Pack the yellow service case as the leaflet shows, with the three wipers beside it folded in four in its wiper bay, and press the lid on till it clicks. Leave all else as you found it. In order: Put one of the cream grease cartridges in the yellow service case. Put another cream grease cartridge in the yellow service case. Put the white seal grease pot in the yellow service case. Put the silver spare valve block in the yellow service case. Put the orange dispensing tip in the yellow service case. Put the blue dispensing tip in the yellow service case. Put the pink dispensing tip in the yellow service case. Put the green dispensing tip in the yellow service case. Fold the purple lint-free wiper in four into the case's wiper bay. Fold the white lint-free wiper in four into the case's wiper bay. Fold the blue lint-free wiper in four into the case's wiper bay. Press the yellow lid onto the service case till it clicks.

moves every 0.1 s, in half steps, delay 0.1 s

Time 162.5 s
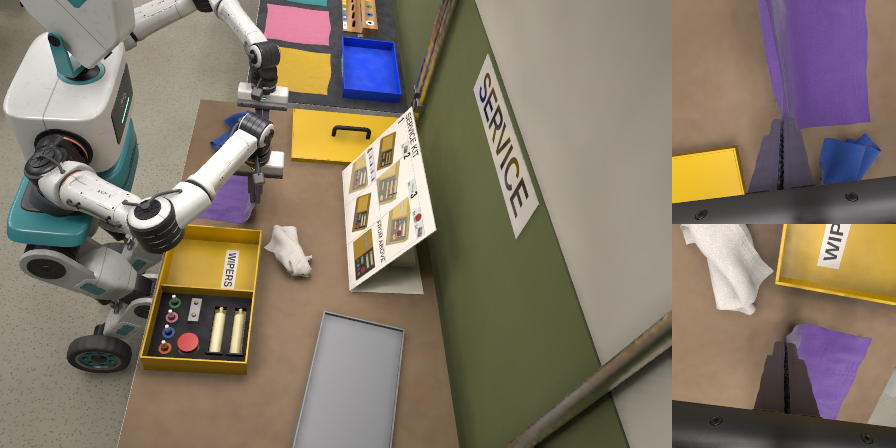C550 R484759477500599514400500497002e444699404 L482759529499599486400499498002e436688598

hold
hold
hold
R496500500500502500500 L494500501
R488500501 L486500501502502500500
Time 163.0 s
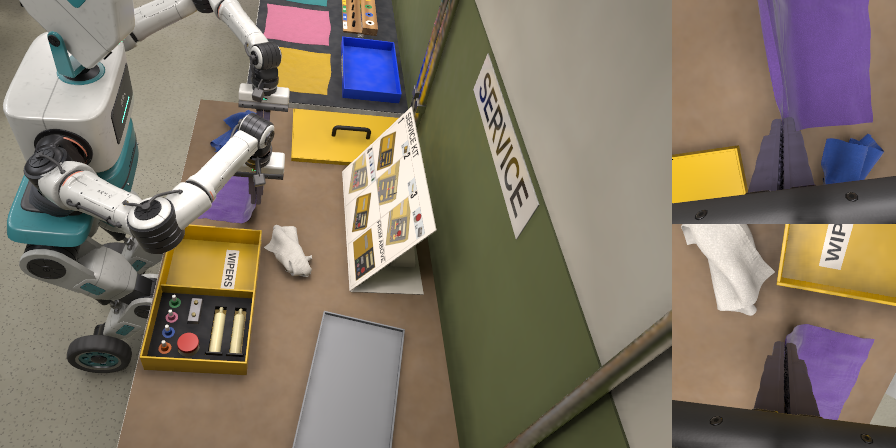C550 R484759477500599514400500497002e444699404 L482759529500599486400499498002e437689598

R474500502500502500500 L474500502502504500500
R464502503500504500500e491494489 L466502503500504500500
R459504506e489488489 L462504503500504500500
R459506506500504502500e491494489 L462508503500504500500
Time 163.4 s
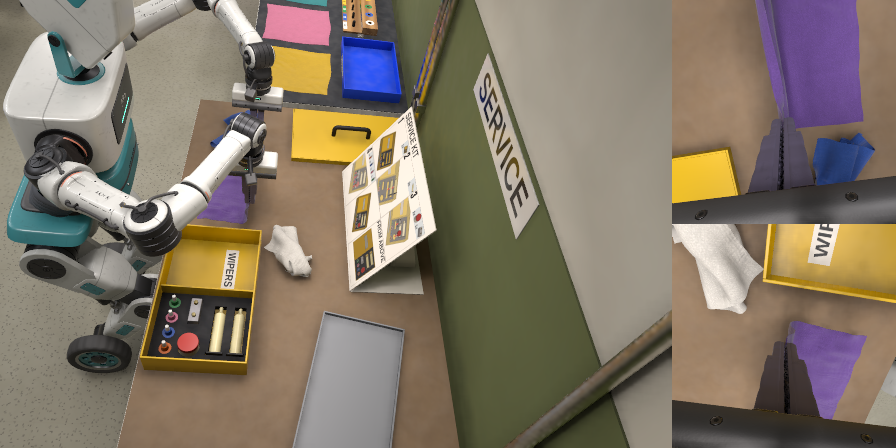C550 R478759478500599514400501500002e442698402 L476760530500599487400500500002e434688601

R457512504 L462514503
R459518504 L462518503
R461522505500500500500 L464520503
R461522505 L466522503
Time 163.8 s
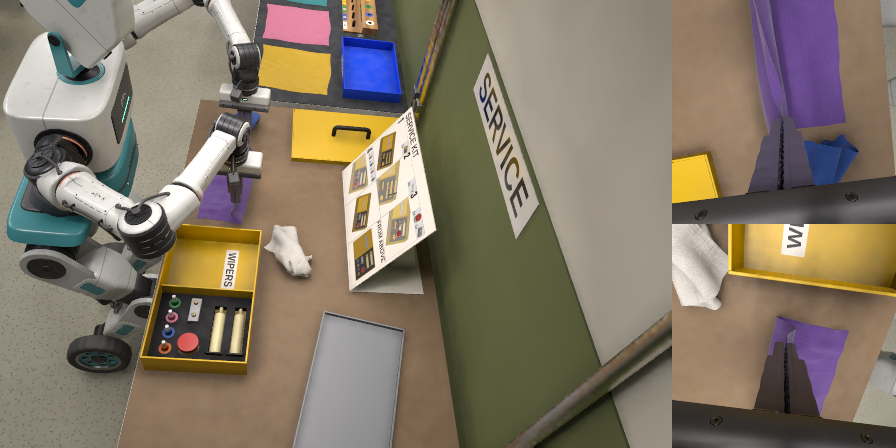C550 R469762479500599514400500501002e441699400 L468763530500599487400500502002e432688605

R463524505 L468526503
R467528505 L470528501e493500511
R470532503 L470530501
R470532503 L472530502
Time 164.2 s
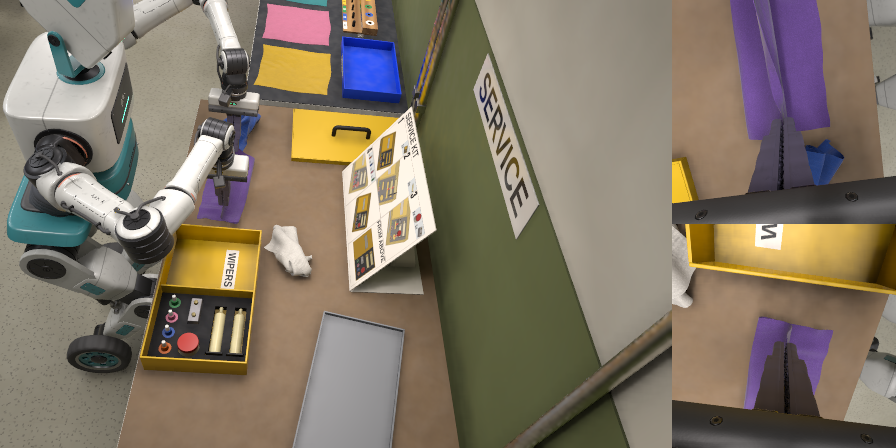C550 R462767480500599514400500501002e440701399 L462768531499599487400500501002e431688607

R472532504 L474532502
R474532504 L476534502
R478534504 L480534502
R480534502 L484532503
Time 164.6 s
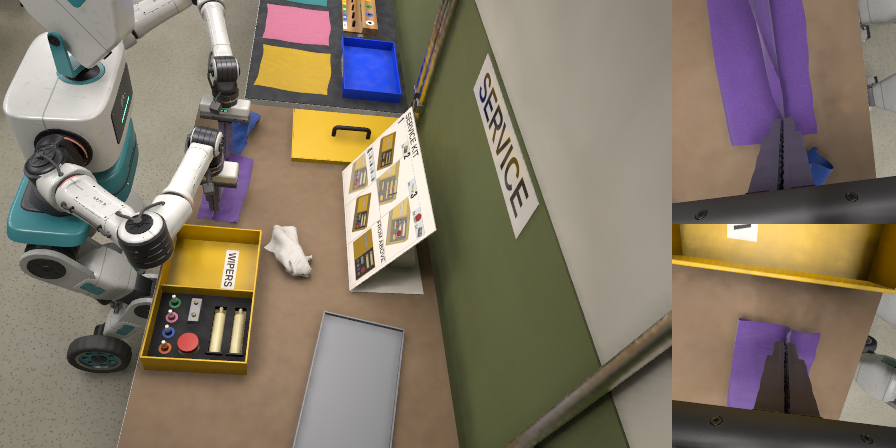C550 R455775481500599514400500501002e441704398 L455776531499599487400500502002e431691609

R486526503 L488524501
R492518501 L492516501
L498508500
R500502500
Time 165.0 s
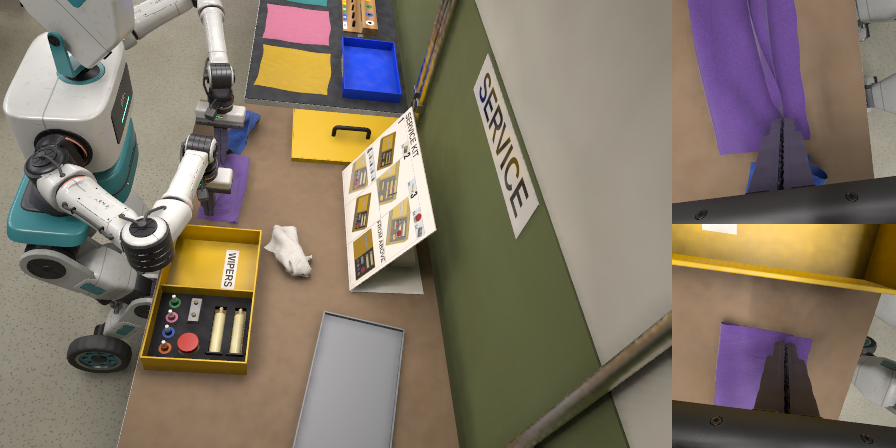C550 R452780482500599514400500501002e441706398 L453781532499599487400499502002e431693609

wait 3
R500500500500500500540 L500500500500500500540
R500500500500500500540 L500500500500500500540
R500500500500500500540 L500500500500500500540
R500500500500500500540 L500500500500500500540
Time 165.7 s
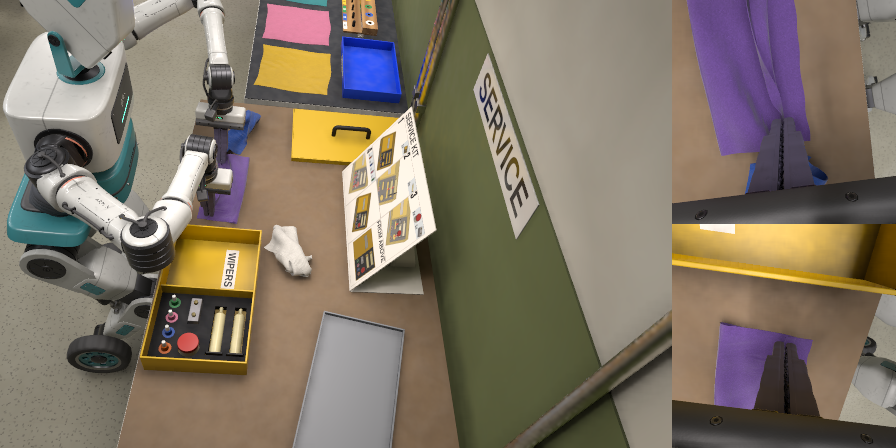C550 R452780482500599514400500501014e441706398 L453781532499599487400499502002e432693609

R500500500500500500525 L500500500500500500540
L500500500500500500523
hold
hold
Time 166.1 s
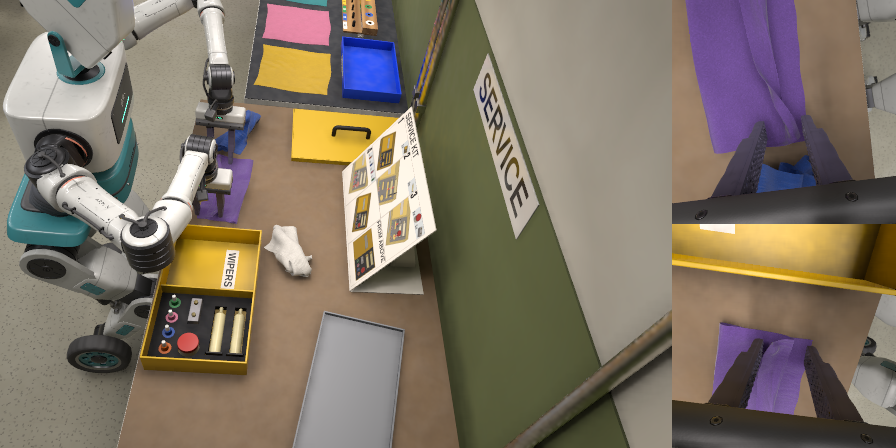C550 R452780482500599514400500501050e441706398 L453781532499599487400499502050e432693609

hold
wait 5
R500502500498500500500
R500502500494498499500
R500502502490494499500
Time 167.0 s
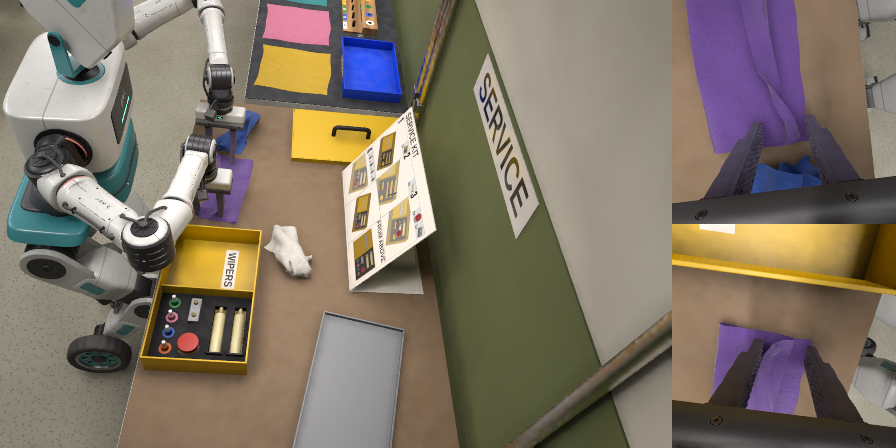C550 R452781482500599512400500501050e442706399 L453781532499599487400499502050e432693609

R502502504486492499500e521482534
R502504504484492499500
R500504504486494501500
R492502501492496501500
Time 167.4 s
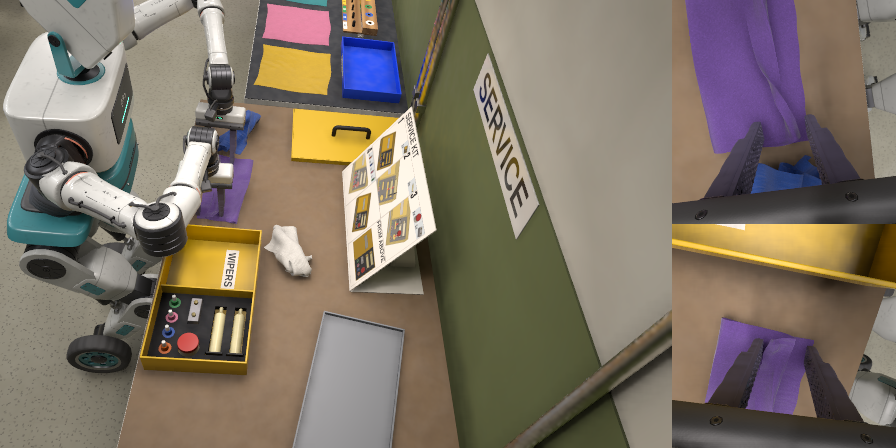C550 R453781482500600502400500495050e447703407 L453781532499599487400499502050e431693609

R484500501496498500500
R478500500
R476500500
R476500500
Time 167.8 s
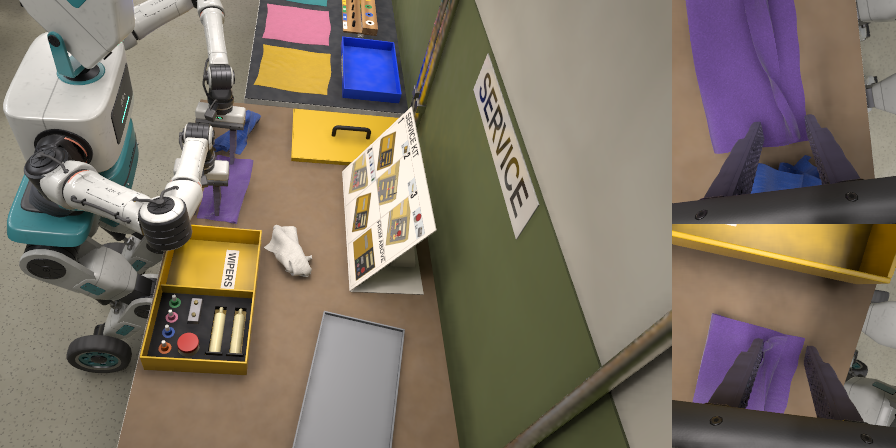C550 R449781483500600500400500494050e447702408 L453781532499599487400499502050e431693609

R478500500
R478500500
R478500500
R478500500
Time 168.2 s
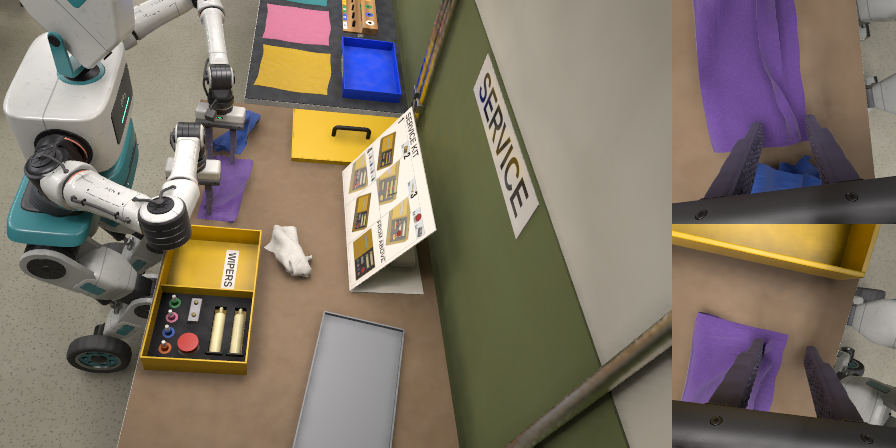C550 R443781483500600500400500494050e447702408 L453781532499599487400499502050e431693609

R480500500
R484500501
R490500501
hold
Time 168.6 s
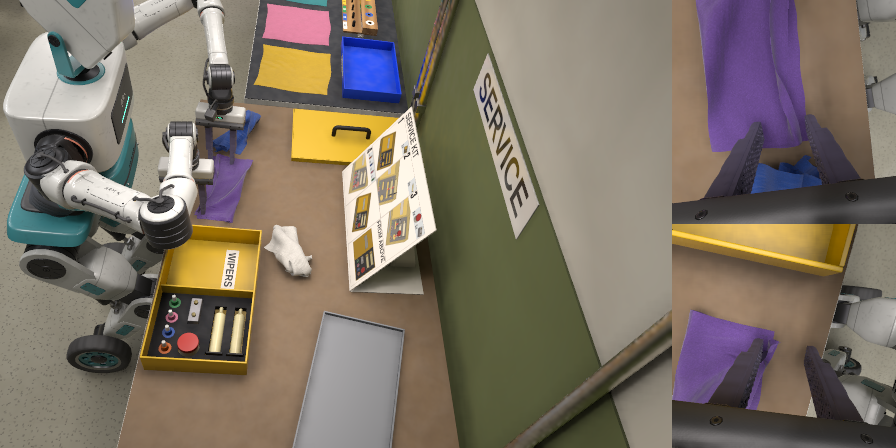C550 R440781483500600500400500494050e448702409 L453781532499599487400499502050e431693609

hold
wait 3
R500500500500500500497 L498498502500498500497
R502500498 L496498502500496500490
R504498498500500500492 L494498503500494500500
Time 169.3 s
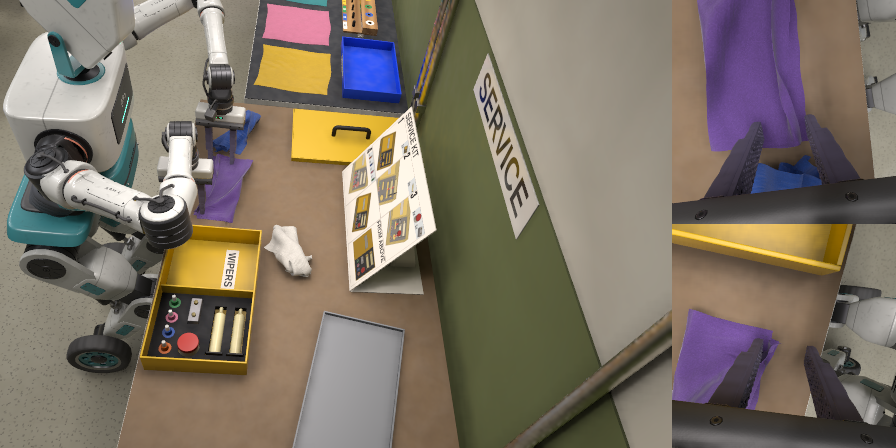C550 R440781483500600500400500494050e448702409 L453781532499599487400499501047e431692609

R506496499500500500485 L492496505500492500492
R508496501 L490496505500492500500
R508496499500500500494 L490498505500494500494
R508496499 L490502505
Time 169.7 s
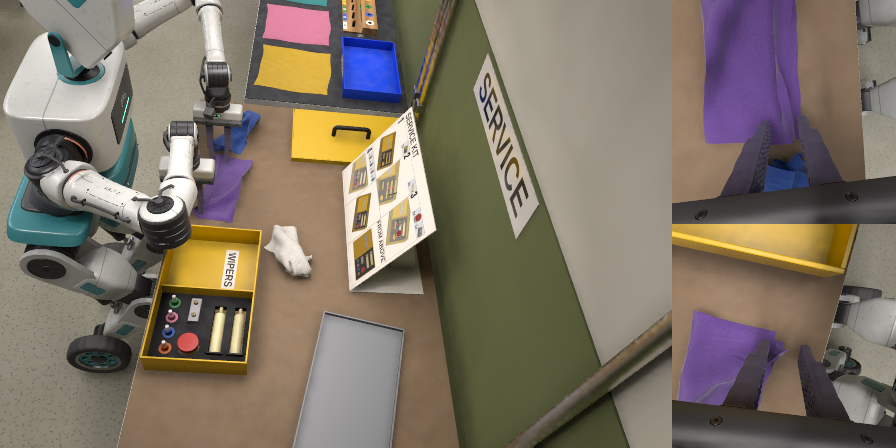C550 R441781483500600500400500494029e447702408 L451780533500599487400500495026e430692611

R508498499500500500497 L492504505
R508500501 L496504504
R504500500 L498504500
hold
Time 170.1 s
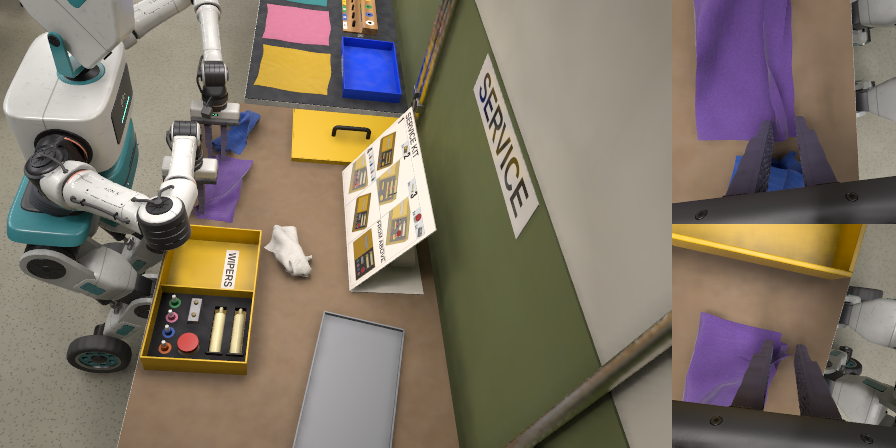C550 R443780482500600500400500494026e447702408 L450780534500599487400500495026e429692612

L500502500
hold
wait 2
R500500500500500500474 L500500500500498500490
L500500500500498500490
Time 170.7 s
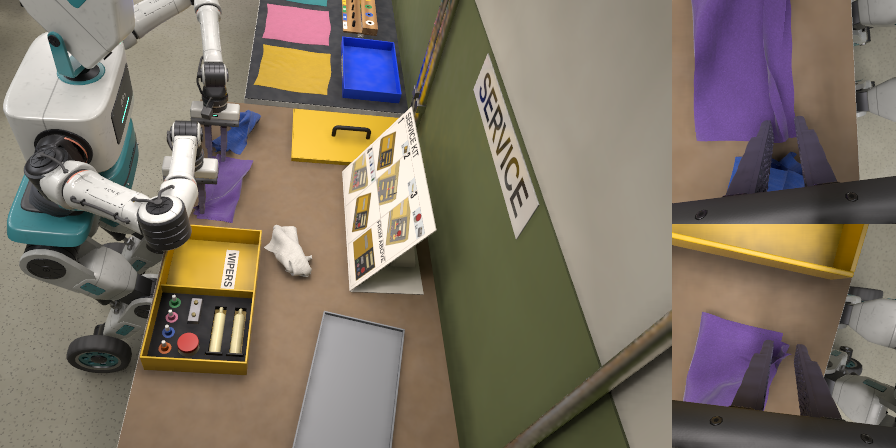C550 R443780482500600500400500494026e447702408 L450781533500599487400499495026e429692611

L500500500500500500490
hold
L500500500500500500492
L500500500500500500492
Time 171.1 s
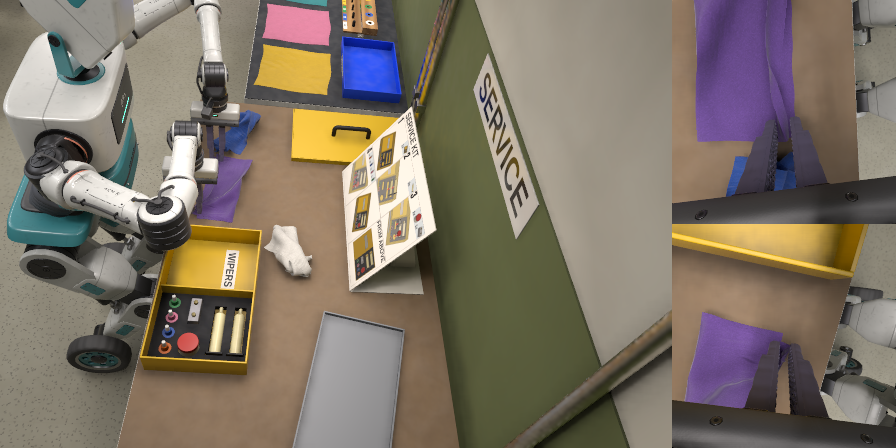C550 R443780482500600500400500494002e447702408 L450781533500599487400499494016e429692611

L500500500500500500495
hold
hold
hold
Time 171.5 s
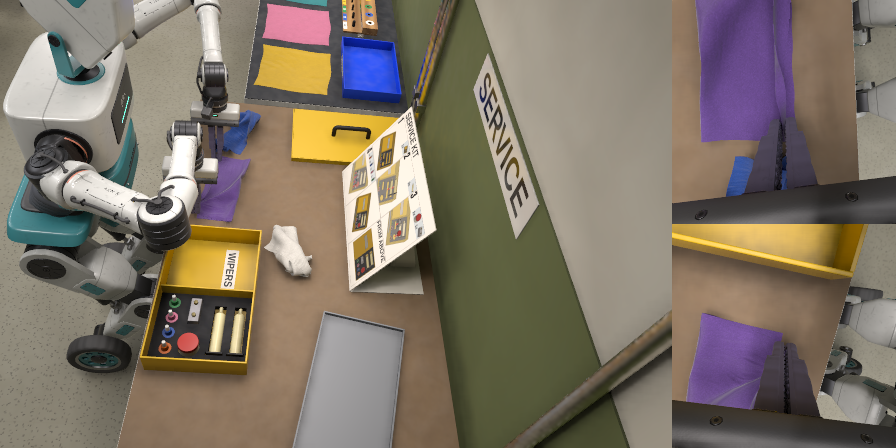C550 R443780482500600500400500494002e447702408 L450781533500599487400500494002e429692611

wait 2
R504496498 L502494500
R508490499502500500500 L504488500e496486498
R514480499504500500500 L508480501e496486498
R520470500504500500500 L512472499
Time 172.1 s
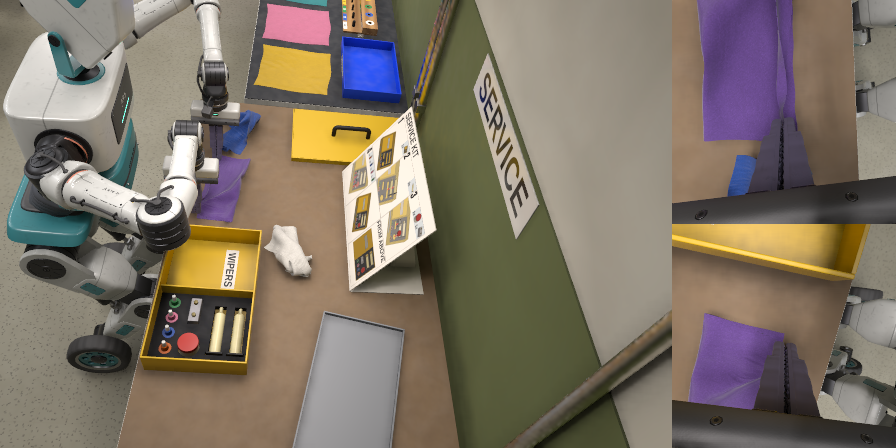C550 R444779482500600501400500494002e446701407 L450779534500599487400500494002e429690611

R522466498504500500500 L516466499
R524466498506500501500 L516466499
R526468498506500501500 L520468500
R528470498504500500500 L524470500
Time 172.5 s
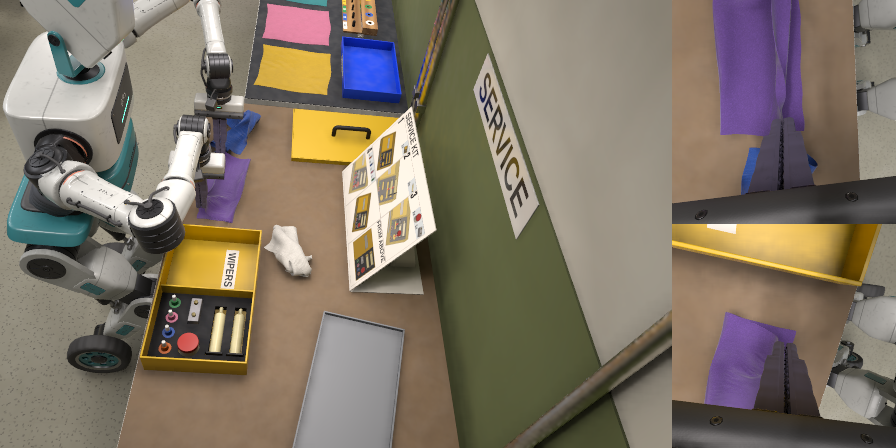C550 R449771482500600505400500494002e444699403 L454772533500599487400499494002e428688611

R532472499504500500500e491488491 L526472500
R532474499506500501500 L526474500
R532474499506500499500 L526474500
R534474501506500499500 L528474500
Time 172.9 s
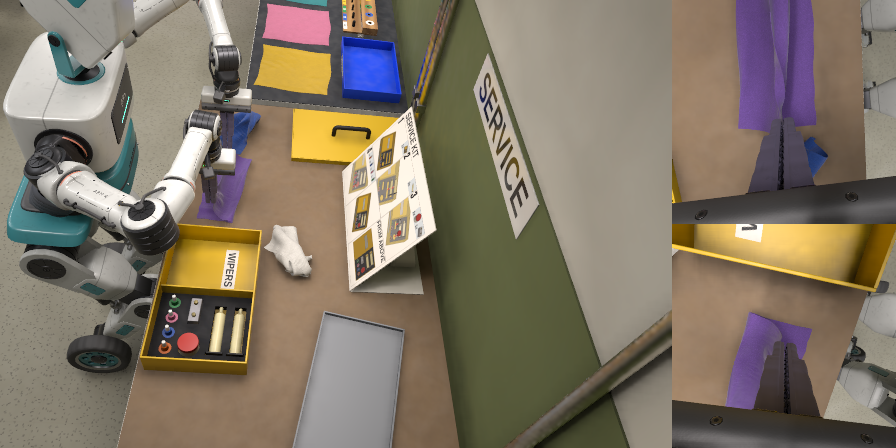C550 R455766481499600508400500494002e442698402 L458767533500599487400499494002e428687610

R534474501506500501500 L528474500
R534476499 L528474500
R534478499504500500500 L528476500
R536480499 L530482501e505490486
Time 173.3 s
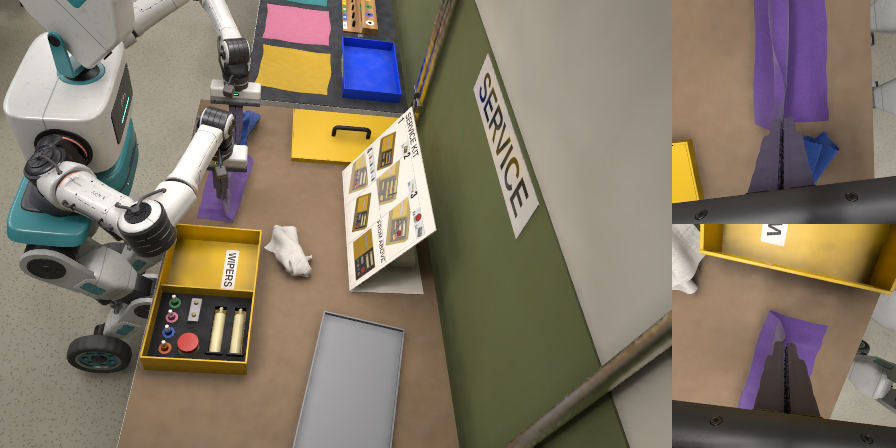C550 R462760481499599512400500494002e441698401 L465761533500599487400499494002e429686608

R538484499 L534484499
R540486499 L536486499
R538488501 L534488501
R536490501 L532490501
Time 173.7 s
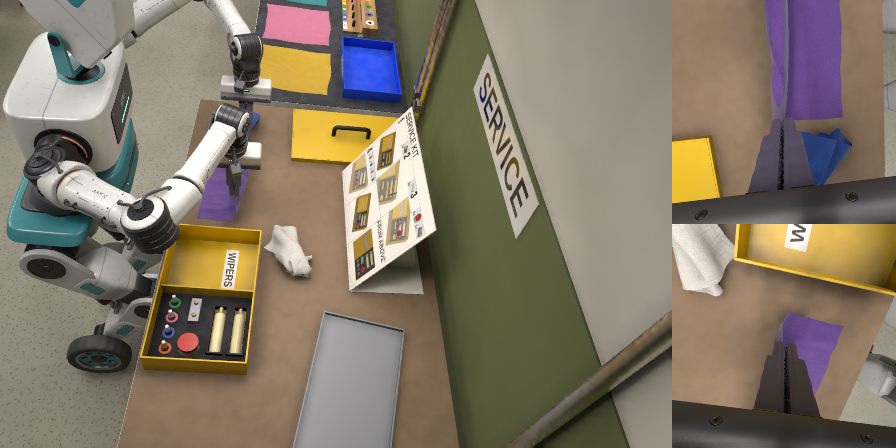C550 R472756481499599514400500494002e443697404 L473757533500599487400499494002e431685604

R526492500 L524492500
R518494500 L516494499
hold
L502500500
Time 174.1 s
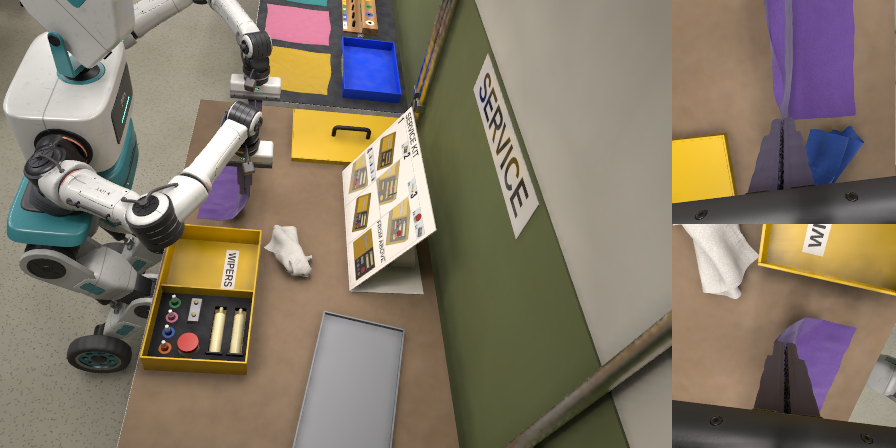C550 R477754481499599514400500494002e444697405 L477755533500599487400499494002e432686603

hold
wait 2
R502502498 L502500500
R506502499 L506502503
R510506499 L512504503
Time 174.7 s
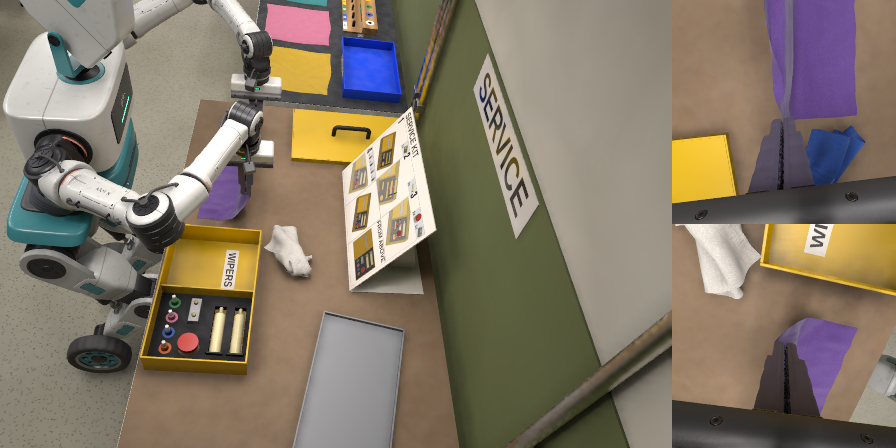C550 R477755481499599513400500494002e444697405 L478755533500599487400500494002e433686603

R514508497 L514506503
R516508495 L516506503
R516506495 L516506505
R512506497 L512504505
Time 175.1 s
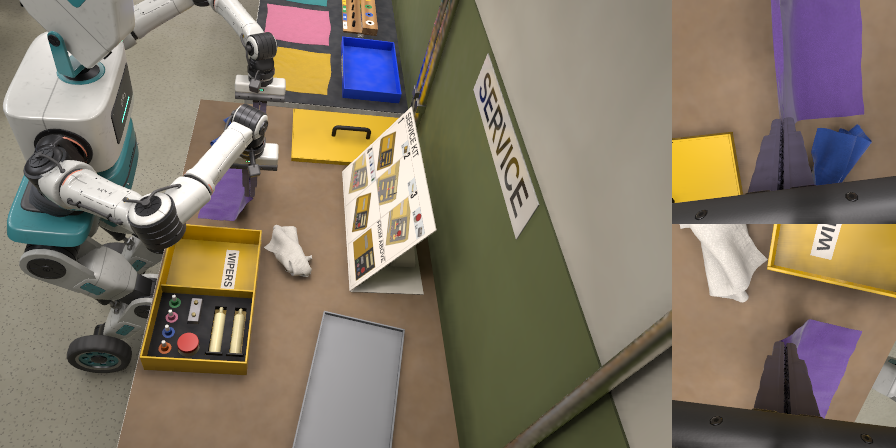C550 R480756480499599514400500494002e445698406 L481756534500599487400499494002e434687602

R506504499 L508502505
hold
R502500496500502500500
hold
